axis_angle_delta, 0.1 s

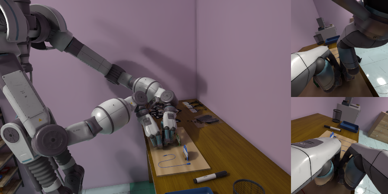R 598 -45 9, 26 15 -96, 18 -98 -10, 0, tips 21 48 133, 27 68 135, 9 56 79. L 620 -44 10, -26 -23 -94, -26 95 -16, 0, tips 21 -50 132, 28 -66 137, 8 -56 78. Base. Camera 622 -949 535, -8 96 -28, 99 6 -8

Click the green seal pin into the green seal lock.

right position: 0.3 0.0 -0.1; thumb: 0.6 2.2 -1.4; index: 0.5 -2.0 -1.4; middle: 0.0 0.0 0.0
left position: -0.5 -0.1 -0.2; rotation: 0.00 0.39 -0.92 0.2; thumb: 0.6 -2.0 -1.2; index: 0.5 2.1 -1.6; middle: 0.0 0.0 0.0
base: 0.0 0.0 0.0
